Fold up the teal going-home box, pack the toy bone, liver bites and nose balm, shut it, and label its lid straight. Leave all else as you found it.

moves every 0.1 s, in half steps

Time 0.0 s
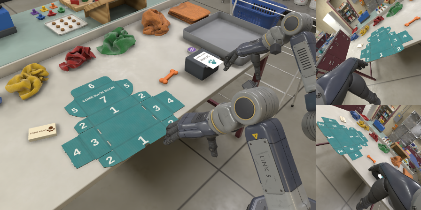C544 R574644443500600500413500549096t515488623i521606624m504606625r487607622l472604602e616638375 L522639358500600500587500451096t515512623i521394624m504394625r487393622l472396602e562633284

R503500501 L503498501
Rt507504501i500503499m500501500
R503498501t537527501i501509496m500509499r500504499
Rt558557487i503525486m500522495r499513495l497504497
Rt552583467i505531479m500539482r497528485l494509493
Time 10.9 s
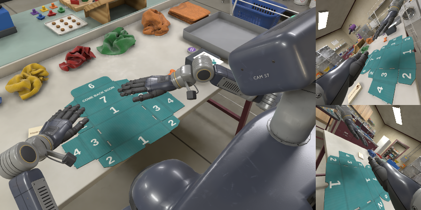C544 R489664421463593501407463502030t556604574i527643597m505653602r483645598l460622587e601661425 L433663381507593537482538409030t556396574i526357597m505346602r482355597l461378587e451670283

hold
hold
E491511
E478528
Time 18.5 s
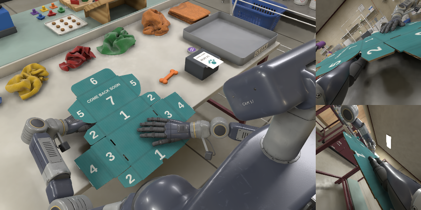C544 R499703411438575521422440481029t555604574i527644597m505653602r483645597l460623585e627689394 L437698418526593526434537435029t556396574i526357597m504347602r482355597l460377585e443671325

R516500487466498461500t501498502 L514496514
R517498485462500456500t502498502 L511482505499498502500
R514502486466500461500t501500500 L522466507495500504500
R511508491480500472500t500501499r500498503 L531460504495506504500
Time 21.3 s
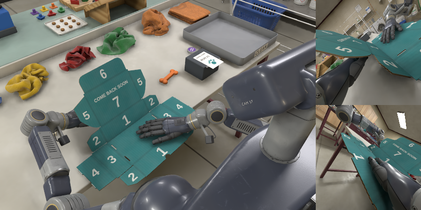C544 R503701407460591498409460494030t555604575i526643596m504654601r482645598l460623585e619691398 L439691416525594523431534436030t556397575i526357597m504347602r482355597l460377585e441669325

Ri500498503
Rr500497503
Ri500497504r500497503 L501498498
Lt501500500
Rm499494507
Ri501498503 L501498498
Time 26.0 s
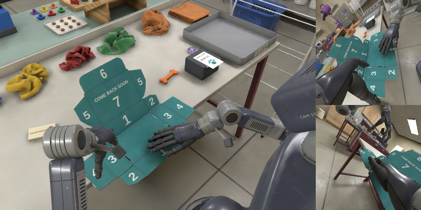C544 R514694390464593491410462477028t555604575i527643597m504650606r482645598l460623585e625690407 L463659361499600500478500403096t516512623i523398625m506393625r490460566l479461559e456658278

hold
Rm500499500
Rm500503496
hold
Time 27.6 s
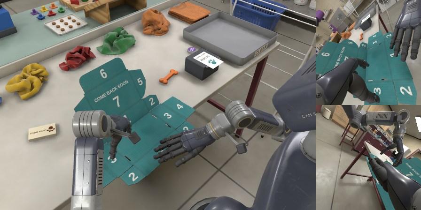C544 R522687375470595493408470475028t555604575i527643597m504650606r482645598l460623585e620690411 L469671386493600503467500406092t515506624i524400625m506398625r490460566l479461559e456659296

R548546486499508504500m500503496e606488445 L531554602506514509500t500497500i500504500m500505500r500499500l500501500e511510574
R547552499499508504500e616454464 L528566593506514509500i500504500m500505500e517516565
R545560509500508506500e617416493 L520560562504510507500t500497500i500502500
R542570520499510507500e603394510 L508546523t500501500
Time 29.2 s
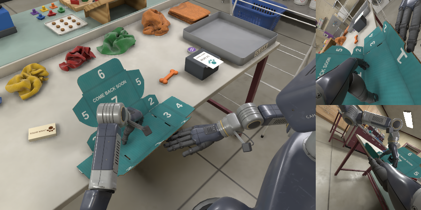C544 R528692389467594495406467489028t555604575i527643597m504650606r484642601l462618591e642667419 L475684407487599507458501409083t513502624i523404625m506404625r490459566l479461559e459662310

R473472527504500487500l497506492 Lt504502500
R472478528503500489500r498505494l497506491 Lt505502500
R473486527503500489500l497505491 Li503501501
R476494527501502490500r497505494l497504492 Lt506502501
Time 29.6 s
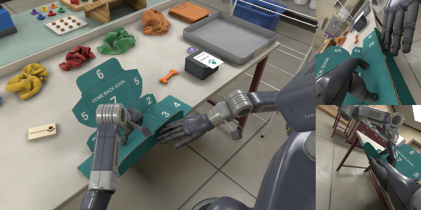C544 R523688394477597497404476488028t555604575i527643597m504650606r484643599l460623586e630661430 L475685407487599507458501409084t513502624i523402625m506404625r490459566l479461559e460662309

R479502524501502490500r496504494l498502494
R483506520501502490500r495504495l500500499 Lt506503500i502503500
R486508517r494503496l501501500 L499518493i501501500
R489510514r494502497l501499504 Lt503497500i500502500m500503500r500500499l500499500
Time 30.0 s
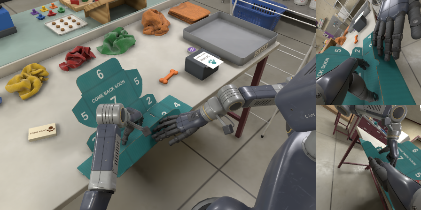C544 R520688398482598498402482488028t555604575i527643597m504650606r485647595l459624582e625658434 L475685407487599507457501409084t513502624i524402625m506404625r490459566l479461559e460662309

R491510508r493502497 Lt502490501i499506501m500505500r500500497l501499498
Lt502490501m500505500
R503498500500502500500r493502498 Lt502493501m500502500r500500497l501500497
R514492489500502503500 Lt503496501i500506501m500499500r500500497
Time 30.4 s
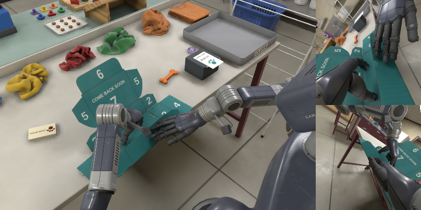C544 R519688398481598498403481488028t555604575i527643597m504650606r481649592l460623585e625659433 L475685406487599507457501410080t512501624i523402625m506409625r490459563l479461557e460662309

R523494480499502507500r496500500 Lt503497501i500505501m500497500l500500498
R527500473497502511500r497498502 Lt503498501i501504501r500499498l500499498
R528510472497502514500 Lt503499501l500499499
R527518470497502514500r499497503e557532449 Lt503499500m500499500r500500501l500500501
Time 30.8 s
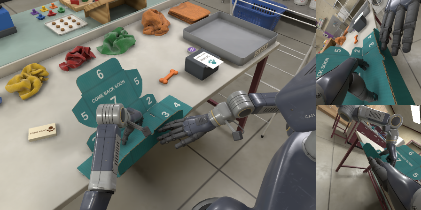C544 R525688393472596497405472488028t555604575i527643597m504650606r479647594l460623585e634664426 L475685407487599507457501410082t512501625i523402625m506406625r490459561l479460555e460662309

R524526470499502513500r500497503
R523530472499500513500r500498503 Lt503496500i500504500m500501500
R527504487497494508500r503499502 Lt503497501m500501500
R534468509499488499500 Lt503498501i500503501m500499500
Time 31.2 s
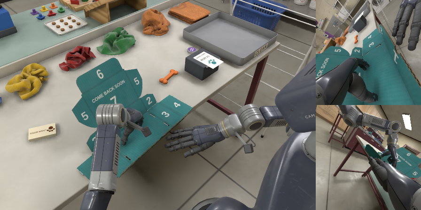C544 R530692388463593495408463488028t555604575i527643597m504650606r479645597l460623585e646666416 L475685406487599507457501410082t512501624i523402625m506406625r490459562l479460556e460663309

R532450521500486494500r503500500 Lm500499500
R524448527500484494500 Lt503499500i501503501
R520448534500484492500e513410513 Lr500500501l500500501
R517442537501482490500 Lt503498500
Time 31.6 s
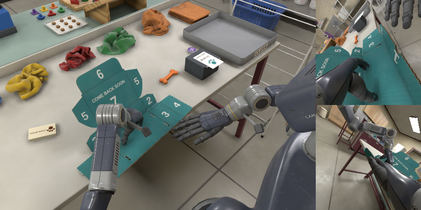C544 R536681394469595492408468477028t555604575i527643597m504650606r482645597l460623585e652641422 L475685407487599507457501410083t512502624i523402625m506405625r490459562l479460556e460663309

R520430543503476486500
R522422548506472483500 Lt503499501
R515440533504480487500
R507474510501492493500
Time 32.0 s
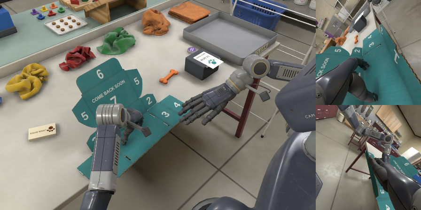C544 R541666404480598492411478460028t555604575i527643597m504650606r482645597l460623585e649635424 L475685407487599507457501410083t512502624i523403625m506405625r490459563l478460557e460663309

Lm500499500r500500501l501500501
R499502499
hold
Lt503498500m500501500
Lt503497500i500503500r500500499l500500499
R496502499 Lr500500498
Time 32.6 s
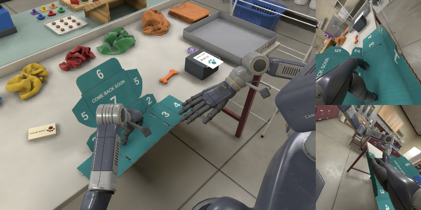C544 R541666404481598492411479459028t555604575i527643597m504650606r482645597l460623585e649635425 L475685407487599507457501410083t512502624i523402625m506405625r490459564l479460558e460663309

hold
Lt503498501l500500499
hold
Lt503499501m500499500r500500501l500500501
Rt501500500 Li501503501
Rt513491505i499495506m500501498r500498503
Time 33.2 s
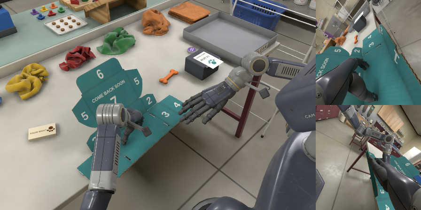C544 R541666404481598492411479459028t556603575i527643597m504650606r482645597l460623585e648635425 L475685407487599507457501410083t512502624i523402625m506405625r490459563l479460557e460662309

Rt523465522i498486514m501489508r501475518l501489509
Rt511435540i497470524m502472516r504423518l507455520 Lr500500501
Rt476412546i498470521m502464517r507401481l516423499
Rt445416530m501468510r507424452l517430470
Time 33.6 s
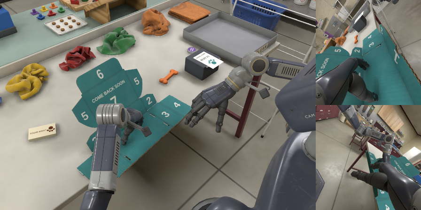C544 R541666404481598492411479459071t562531620i524614621m506619624r488554604l473563599e648635425 L475685407487599507457501410083t512502624i523402625m506405625r490459564l479460558e460663309

Rt446444512i499488506r504468451l507458461
Rt470471499l505489472
Rt491488497r500500493l504499491
Rt494495498l502500495 L497514494
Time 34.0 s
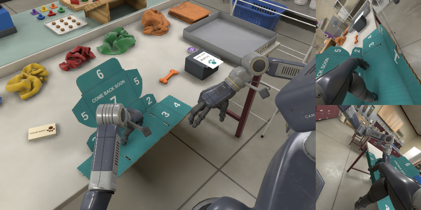C544 R541666404481598492411479459096t520489623i523604625m506607626r490540567l478538563e648635425 L475685407487599507457501410083t512502624i523402625m506405625r490459564l479460558e460663309

Rl502501497 L497504494
Rl501500498 L507496493499504499500t503500500
Rl500501499 L548492492500512500500
L592492490501520499500t501500500
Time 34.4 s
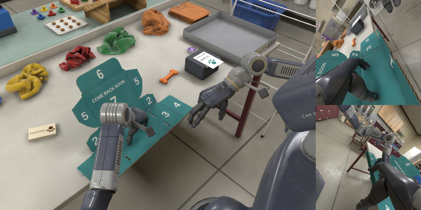C544 R541666404481598491411479459096t515488623i523604625m506607626r490540566l479539560e648635425 L482684406488599507452501412081t515501625i524405625m506405625r490459564l479460558e460663310

L609494491501524499500t500501500i500499500m500499500r500500502l500500502
L599498492500522500500i500499500e508500525
L558500490500516500500
L521498487500512500500
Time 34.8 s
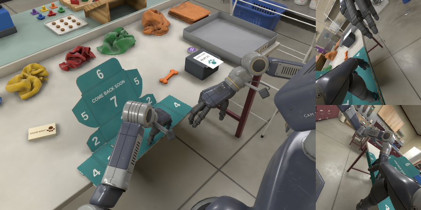C544 R541666404481598492411479459096t515488623i523604625m506607626r490540566l478539560e649635425 L500684404489599509439501420083t515502625i524404626m506404625r490459566l478460560e461663314

L507500484500508500500
L506500486500506500500
L506500486500508500500
L506498486500508500500
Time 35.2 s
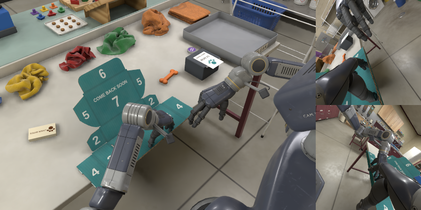C544 R541666404481598492411479459096t515488623i523604625m506607626r490540566l478539560e649635425 L501684401490599510435501424083t515502625i524404625m506404625r490459566l478460560e461664313

L504498490
L494500497500500500500
L463500506500492500500
L435498511500484500500
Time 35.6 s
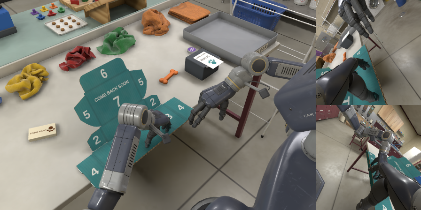C544 R541666404481598492411479459096t515488623i523604625m506607626r490540566l478539560e649635425 L496684402489599509437501422083t515502625i524404626m506404625r490459566l478460560e461664312

L425498512501480499500
L422498512500480500500e492490489
Re500494500 L424498514500480500500e492486491
L432502511500482500500
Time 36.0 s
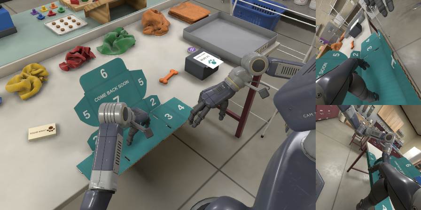C544 R541666404481598491411479459096t515488623i523604625m506607626r490540566l478539560e649634425 L479684405489599508450501413083t515502625i524404626m506404625r490459566l478460560e460662310

L460514505501490501500
L489524500
L501518499
L500518497
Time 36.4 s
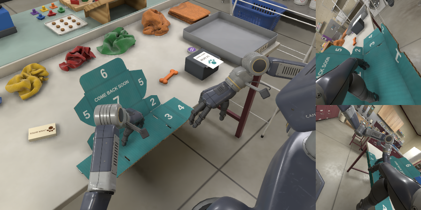C544 R541666404481598492411479459096t515488623i523604625m506607626r490540566l478539560e649634425 L476685406488599508452502412084t514503624i523404625m506404625r490459566l478460560e460663309

R497500500
Lt501499500
hold
Lt501499500
Re494520503
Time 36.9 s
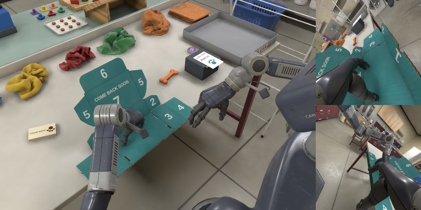C544 R541666404481598492411479459096t515488623i523604625m506607626r490540566l478539560e648634425 L476685406488599508452502412084t514503624i524404625m506404625r490459566l478460560e460663309

Re486558506
Re477582506 Lt502498500
Re467586504
Re462584501 Lt502498501
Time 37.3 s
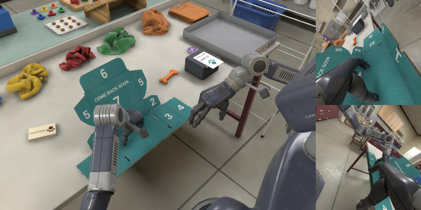C544 R541666404481598491411479459096t515488623i523604625m506607626r490540566l478539560e644650426 L476685406488599508452502412084t515503624i524404625m506404625r490459566l478460560e460663309

Re458584497
Re452580494 Li500501500
Re446574491
Re442568490
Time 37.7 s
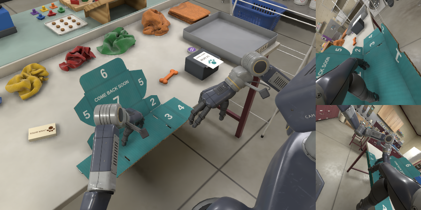C544 R541666404481598491411479459096t515488623i523604625m506607626r490540566l478539560e633668424 L476685406488599508452501412084t515503624i524404625m506404625r490459566l478460560e460663309

Re439562487 Lt502497500
Re438558486
Re436550484
Re455532489
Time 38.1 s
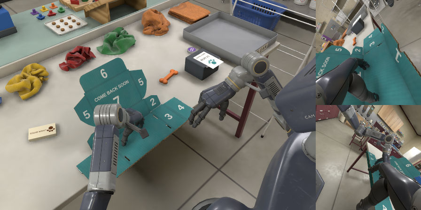C544 R541666404481598492411479460096t515488623i523604625m506607626r490540566l478539560e620681421 L475685406488599508452501412084t515503624i524404625m506404625r490459566l478460560e460663309

Lt502497501
hold
hold
R528472469499502504500t500501501i500501500m500498500
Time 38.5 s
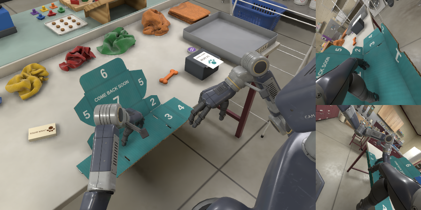C544 R541666404481598492411479460096t515488623i523604625m506607626r490540566l478539560e618683420 L476685406488599508452501412084t515503624i524404625m506404625r490459566l478460560e460663309

R554458446499506507500t500503501i500499500m500497500e540488497
R545508469499514513500e568526441
R520564503494520520500t500503501i500498501m500497500e568576365 Lt502496501i500502501
R497574520493520521500t500505502i500497501r500500499l500500499e527588343
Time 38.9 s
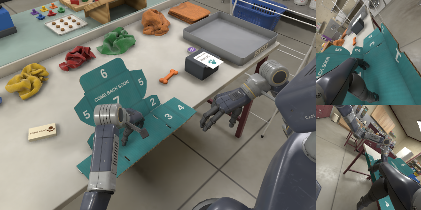C544 R549668398470595492410469469096t515490624i523603625m506603625r490540566l478539560e630690405 L476685406488599508452501412084t515503624i524404625m506404625r490459566l478460560e460663309

R486562525496518521500t500501501i500499501e474578354
R482556527497518520500t500501500i500498500m500498500l501500500e431570357
R483548523497518520500t500503501l501500500e403552368
R484536518499514518500t500501500i501502499r500500501e379534386 Li500502500
